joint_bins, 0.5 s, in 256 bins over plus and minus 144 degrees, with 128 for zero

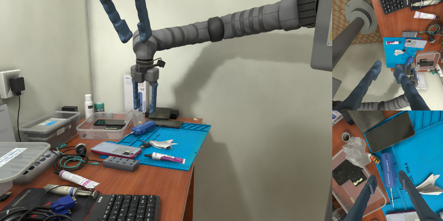R joints 76 52 -86 82 -142 107 -54, 583 -420 112, 0 -22 -98, -79 60 -14, 56. L joints 100 6 -88 33 -103 131 -140, 626 20 375, -32 -41 -85, 80 -61 -1, 32. Camera 642 593 359, -14 -96 -25, -99 14 0

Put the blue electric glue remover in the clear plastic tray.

125 128 128 126 128 125 129 114 128 128 128 128 128 128 128 66
